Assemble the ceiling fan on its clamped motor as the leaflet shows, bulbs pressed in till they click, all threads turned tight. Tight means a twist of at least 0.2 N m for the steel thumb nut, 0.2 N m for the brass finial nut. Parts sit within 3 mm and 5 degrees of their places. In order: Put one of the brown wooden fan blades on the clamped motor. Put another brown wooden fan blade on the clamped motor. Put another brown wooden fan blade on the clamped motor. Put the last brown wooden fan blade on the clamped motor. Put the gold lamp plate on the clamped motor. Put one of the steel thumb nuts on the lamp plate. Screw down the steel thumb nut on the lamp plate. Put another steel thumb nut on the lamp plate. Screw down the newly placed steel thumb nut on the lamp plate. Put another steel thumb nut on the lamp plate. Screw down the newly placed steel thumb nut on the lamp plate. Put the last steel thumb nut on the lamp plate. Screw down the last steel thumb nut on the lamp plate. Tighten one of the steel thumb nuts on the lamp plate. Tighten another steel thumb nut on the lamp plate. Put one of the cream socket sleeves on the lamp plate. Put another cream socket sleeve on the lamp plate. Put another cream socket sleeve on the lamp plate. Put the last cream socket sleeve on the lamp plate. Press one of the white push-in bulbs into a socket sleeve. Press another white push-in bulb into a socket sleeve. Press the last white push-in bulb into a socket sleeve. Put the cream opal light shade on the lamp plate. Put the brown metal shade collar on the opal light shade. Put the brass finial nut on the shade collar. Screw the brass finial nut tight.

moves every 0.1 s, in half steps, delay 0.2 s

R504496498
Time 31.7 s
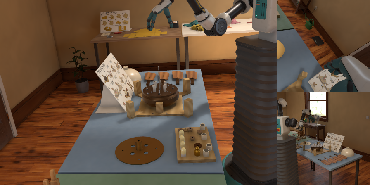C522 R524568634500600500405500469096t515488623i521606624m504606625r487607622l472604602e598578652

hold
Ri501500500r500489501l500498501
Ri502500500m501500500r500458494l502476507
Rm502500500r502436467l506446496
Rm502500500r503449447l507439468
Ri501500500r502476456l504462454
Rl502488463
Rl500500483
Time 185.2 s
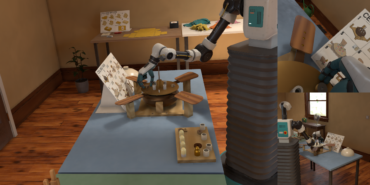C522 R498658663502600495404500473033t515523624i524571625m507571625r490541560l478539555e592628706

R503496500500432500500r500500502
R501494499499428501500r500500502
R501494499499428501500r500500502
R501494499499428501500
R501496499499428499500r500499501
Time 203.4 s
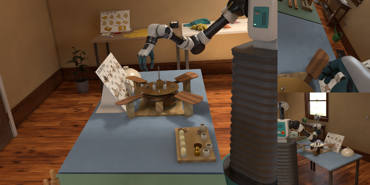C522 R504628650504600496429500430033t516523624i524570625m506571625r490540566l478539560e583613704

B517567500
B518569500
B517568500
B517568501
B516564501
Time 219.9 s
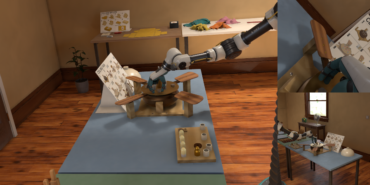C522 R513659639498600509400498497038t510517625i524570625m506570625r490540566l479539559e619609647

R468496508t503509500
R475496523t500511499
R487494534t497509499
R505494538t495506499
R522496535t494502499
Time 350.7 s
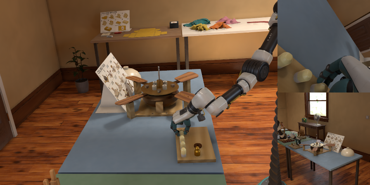C522 R536680554503597526401500511016t515530625i524561626m506562626r490540566l478539560e628618578

Rt502522493i498488496m500493496r500500497l501500497
Rt502522493
R503480500m500492496r500500497
R503454503t502519494r500500497l501500498
R496436524l501500498
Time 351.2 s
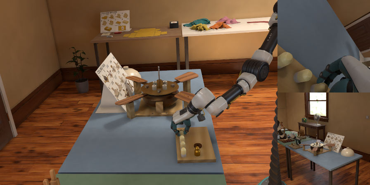C522 R537680554503597526401500512013t515532624i524560626m506561625r490540563l479539557e628618578

R485434560r500500497l500500498
R477446591t503522493i498488496m499491496r500500497l500500498
R472456608t503519494i498489497m499492497l500500498
R470466615r500501498l500501498
R469468617i497489496r500501498l500501498
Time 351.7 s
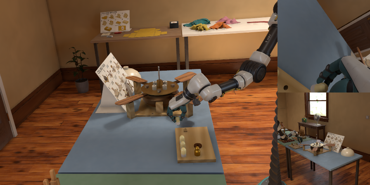C522 R533666568503597525401500511013t514532624i525560626m506560625r490540559l479539554e628622586

R470468615
R470464615r499501499l500501499
R470462613l500501499
R469456614r500502499
R470452613
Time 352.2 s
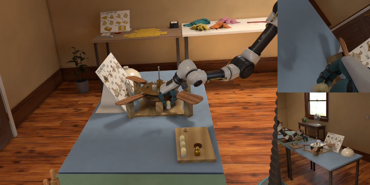C522 R524658598503597525401500511013t515532624i524561626m506560625r490541557l478541552e623623609

R472448611
R473444607
R473442607
R473442610
R473446607
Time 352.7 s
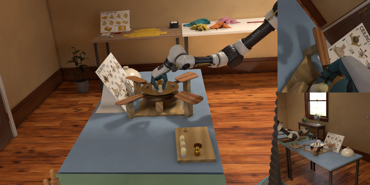C522 R516646627503597526401500511013t515532624i524561626m506560625r490543556l478541551e616615631

R476462598
R481492581t503520493i498488495m500492496r499501500
R487520554t504522492i498486495m500490496
R496538524t504525491i497485495m500489495
R502536504t504526490i497485495
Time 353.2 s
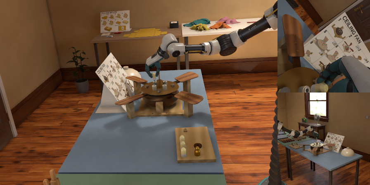C522 R510639652504597525401501511013t514532624i524560626m506560625r490543556l478541551e612603646

R504520498t503519494i497488496m500492497
hold
hold
hold
R503496500500498500500
R503496500499498501500
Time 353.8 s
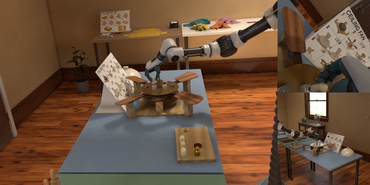C522 R509646654503597526401500512013t515532625i524560626m506560625r490543556l478541551e613604645

R503496500497500503500
R504494498496500504500
R506496500494500506500
hold
R504500501
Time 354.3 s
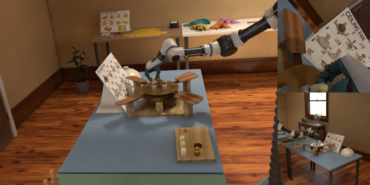C522 R509646654501597523401498511013t515532625i524560626m506560625r490543556l478541551e613604646

R501502499499500501500
R501506499
R504504498
R504504498
hold
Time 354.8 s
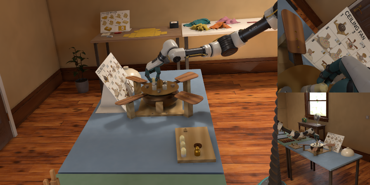C522 R509647654499598522401497511013t515532625i524560626m506560625r490543556l478541551e614604648

R503500500
hold
hold
Rt504519494
hold
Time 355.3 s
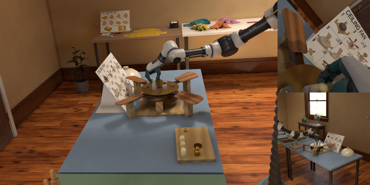C522 R509648654499598522401497511013t515532625i524560626m506560625r490543556l478541551e615604648

hold
Rt503521493i497487495m500492496
hold
R503500500
R503506500501500501500
R503512500
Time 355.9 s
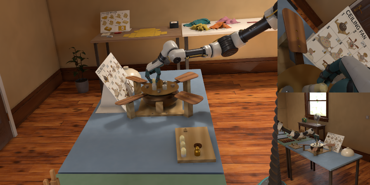C522 R509648654499598522401497511013t516532625i524560626m507560625r490543556l478541551e615604648

R503518500t504524491i498486495m499491496
R503522500t504527490i497485494m499490495
R503526500t505529488i497484493m499489494
R503526500m500489495
Rt504529488i497485495m500489495
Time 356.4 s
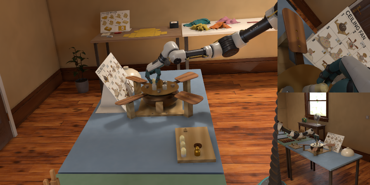C522 R509649654498597522401495511013t515532625i524560626m506559625r490543556l478541551e614605646

R504514501
R504506501
R501498501
R503492500
R504492501
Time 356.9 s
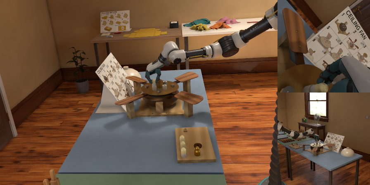C522 R509649654499598522401496511013t515532624i524560626m506559625r490543556l478541551e614605646

hold
hold
R504494498
hold
R504494498500500500500
hold
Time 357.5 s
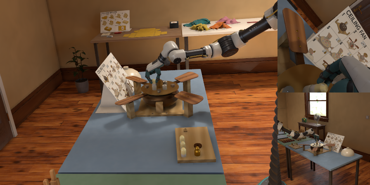C522 R509649654499598522401497511013t515532624i524560626m506560625r490543556l478541551e615605648

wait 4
Rt502521493i498489496m499491496
Rt500506499i500497499m500497499
Rt500499500i500501500m500501500
Rt500497500i500503500m501503500
Rt500495500i500506500m500505500
Rt500491499i500511499m500510499r500500503l501498503
Rt500494500i500508499r500498506l501498505
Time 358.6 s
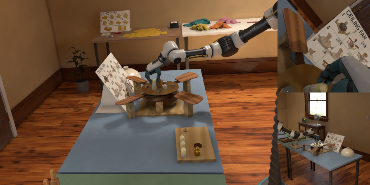C522 R509649654499598522401497511018t515529625i524563626m506563626r490543556l478541551e615605648

Ri500503499m500504500r501496505l500499504
R503490500t501500500r500498505l500499502
R503464500r500500502l500500502
R504442490500498500500r500500502
R514452450497496500500r500500502
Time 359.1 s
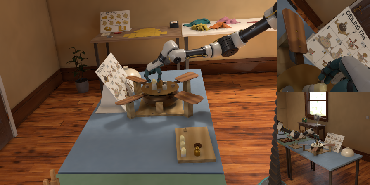C522 R509648654499598522401497511033t515523624i524570625m506570625r490540563l478539556e615605648

R526482409496494499500r500500502l500500502
R532512387494492500500r500500502
R532528379493492499500
R532538379493492499500l501500501
R531536378493492499500
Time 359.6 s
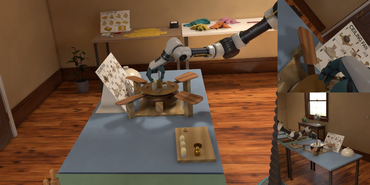C522 R514643635498598519400497506032t515523624i524570625m506570625r490540566l478539558e616607647

R532536382493492499500
R532532379493492499500
R532530379493492499500
R532524379493492499500
R534520377493492499500
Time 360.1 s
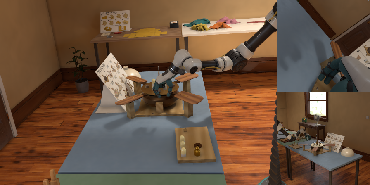C522 R521653604498599513400498499032t515523624i524570625m506570625r490540566l479539559e620620628

R532516376493492499500
R532512376491492497500
R532510376493492499500
R534510377493490499500
R534514380493490499500
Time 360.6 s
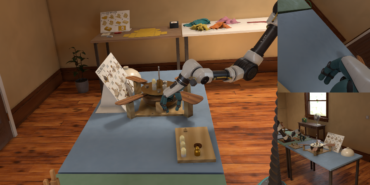C522 R529658571499600506400500492032t515523624i524570625m506570625r490540566l479539559e626625604

R528520395493494499500
R523530412494496500500
R516540446497496500500
R509542476
R506526494
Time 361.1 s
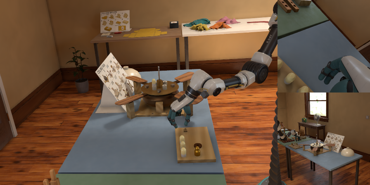C522 R535665544500600501401500486032t515523624i524570625m506570625r490540566l479539559e630623585

hold
hold
R503496500
R501502499
R501522499497500500500
R501542499
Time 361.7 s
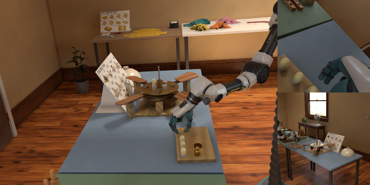C522 R536670542500600501401500485032t515523624i524570625m506570625r490540566l479539559e631623583

R501546501
R503534500
R503516500
hold
hold
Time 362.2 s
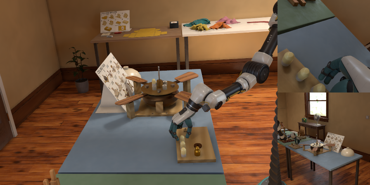C522 R536679542500600500401500485032t515523624i524570625m506570625r490540566l479539559e631622583

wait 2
Rt500504500i500496500m500495500
hold
Rt500504500i500496500m500495500
Rt500504500i500496500m500495500
Ri500496500m500495500
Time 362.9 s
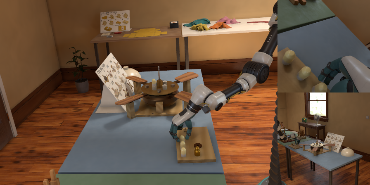C522 R536680542500600499401500485026t515526624i524567625m506567625r490540566l479539559e631622583

Rt499503500i500496500m500495500
Rt499503500i500495500m500495500
Rt499499500i500495500m500500499
Rt500499500i500495500m500501499
Rt500506498i499498499m500496498
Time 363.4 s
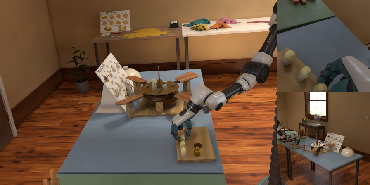C522 R536680542500600499401500485017t515529624i524562625m506561626r490540566l479539559e631622583

Rt502517495i498495498m500491497r500500497l500500498
hold
R503490500t502518495i499493498m499491497r500500497l501500497
R500466506i499492497r500500497
R496444518r500500497l501501498
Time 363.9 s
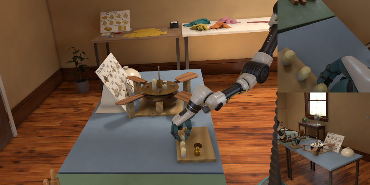C522 R536680542500600499401500485014t515531624i524560625m507560625r490540564l479539558e631622583

R486434550m500490496r500500497l500500498
R477436583r500500497l500500498
R469438603t501519494l500500498
R467442610t501521493i498491497m499489495r500501497l500501498
R466442611t501517495i498493498m499491496l500501498
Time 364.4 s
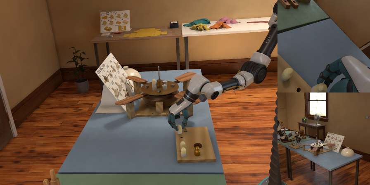C522 R533668551500600499401499485013t515531624i524559625m506559625r490540560l479540554e629624590

R467444610
R469446608r499501499l500501499
R469446611i499492497
R466446611
R466446614r500501499
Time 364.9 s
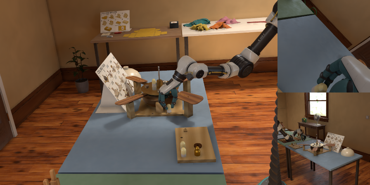C522 R524654580500600499401500485013t515531624i523560625m505559625r490541557l479541552e621622613

R469446611501498499500
R469444611
R469446611500496500500
R470448613500496500500
R473446612500496500500t501518494i498492497m500490495r500501499
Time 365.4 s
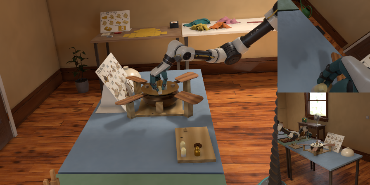C522 R515641610501600500401501484013t515531624i524560625m505559625r490542556l478541551e614610637

R476444615500496500500t501521493i498491497m500488494
R482446615500494500500t501523492i498489496m500487494
R489448616t501524491
R502456617499496501500
R512470619500496503500t502524491m499487493
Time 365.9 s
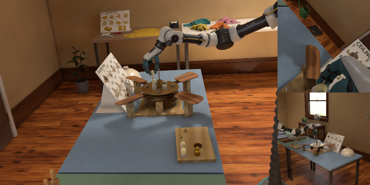C522 R507628640501600500402501480013t515531624i524559625m506559625r490543556l478541551e610593652

R522512604500496503500
R525554581
R520580546t501521492i498490496m500488494
R513584518t502524491i498489496m500487493
R508576500
